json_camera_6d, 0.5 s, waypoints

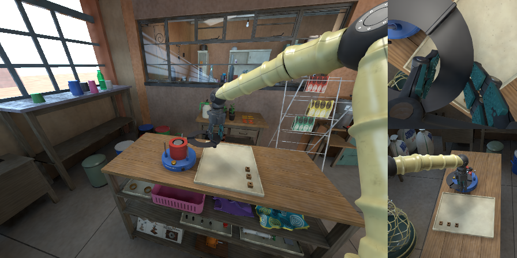R 127 41 770, 1 90 45, 98 -10 18, 49. Camera 1435, 0 -90 -44
{"arm": {"position": [0.127, 0.041, 0.770], "rotation": [-0.204, -0.435, 0.877, 0.979, -0.095, 0.180], "gripper": 0.049}}

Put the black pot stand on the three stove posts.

{"arm": {"position": [0.018, 0.010, 0.805], "rotation": [-0.272, -0.435, 0.859, 0.962, -0.122, 0.243], "gripper": 0.040}}
